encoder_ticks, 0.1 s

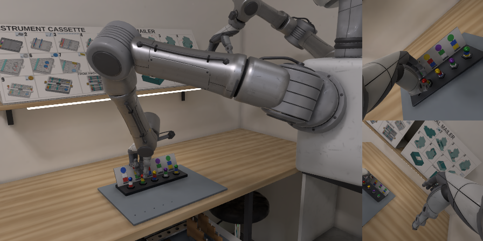R joints 102 65 -56 106 -95 97 -117, 545 -140 452, 0 0 -100, 100 0 0, 104, tips 9 -10 133, 25 112 135, 7 113 135, -11 113 131. L joints 100 56 -136 111 16 -28 116, 650 187 61, 0 -1 -100, -96 28 0, 21, tips 16 -32 134, 26 -69 135, 7 -70 135, -11 -44 69. Torso joints 745. Base. Camera -158 824 497, 67 -70 -23, -73 -69 -2
3209,2787,1409,3252,967,3149,718,104,9,-10,133,25,112,135,7,113,135,-11,113,131,3185,2682,505,3316,2236,1727,3367,21,16,-32,134,26,-69,135,7,-70,135,-11,-44,69,745,0,0,2048

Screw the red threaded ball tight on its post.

3209,2787,1409,3252,967,3148,718,104,9,-10,133,25,112,135,7,113,135,-11,113,131,3133,2658,624,3370,2427,1445,3431,20,16,-32,134,26,-69,135,7,-70,135,-11,-44,71,745,0,0,2048
